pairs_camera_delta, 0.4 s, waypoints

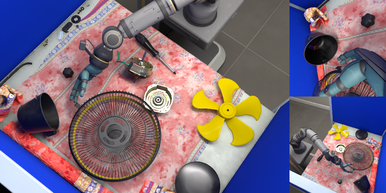R -214 -2 1017, -27 91 -32, -50 15 86, 79, tips 13 -7 104, 18 86 105, 3 85 106. Camera 1065, 2 -35 -94

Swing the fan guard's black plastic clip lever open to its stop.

position x=+31 y=-74 z=-24 rotation rx=+0.0 ry=-0.1 rz=+0.0 grip=+1 thumb thumb_x=+0 thumb_y=-4 thumb_z=-2 index index_x=+0 index_y=+3 index_z=-1 middle middle_x=+0 middle_y=+5 middle_z=+0
